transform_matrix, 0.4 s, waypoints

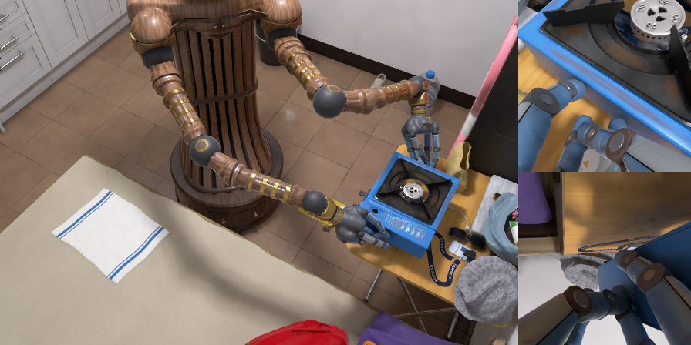R 898 375 355, 36 75 -56, -35 66 66, 0, tips 0 20 163, 31 -2 189, -3 25 188, -32 4 190. L 642 649 385, 73 -9 -68, 34 -81 48, 0, tips 0 -25 163, 36 -7 188, -1 -34 190, -31 -10 189. Camera 1601 -211 1810, -59 14 -79, 24 97 0
right matrix: -0.863 -0.352 0.362 0.898 0.044 0.662 0.748 0.375 -0.503 0.661 -0.557 0.355; gripper: 0.000; thumb: 0.000 0.020 0.163; index: 0.031 -0.002 0.189; middle: -0.003 0.025 0.188; ring: -0.032 0.004 0.190
left matrix: 0.590 0.342 0.731 0.642 0.581 -0.809 -0.090 0.649 0.560 0.478 -0.676 0.385; gripper: 0.000; thumb: 0.000 -0.025 0.163; index: 0.036 -0.007 0.188; middle: -0.001 -0.034 0.190; ring: -0.031 -0.010 0.189

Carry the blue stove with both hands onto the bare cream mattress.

right matrix: -0.869 -0.356 0.344 0.883 0.040 0.644 0.764 0.394 -0.493 0.678 -0.545 0.361; gripper: 0.005; thumb: 0.000 0.023 0.160; index: 0.057 0.028 0.189; middle: 0.023 0.047 0.190; ring: -0.032 0.003 0.189
left matrix: 0.596 0.295 0.747 0.656 0.574 -0.807 -0.140 0.636 0.561 0.512 -0.650 0.386; thumb: 0.000 -0.027 0.161; index: 0.041 0.029 0.187; middle: -0.001 -0.032 0.189; ring: -0.034 0.030 0.187
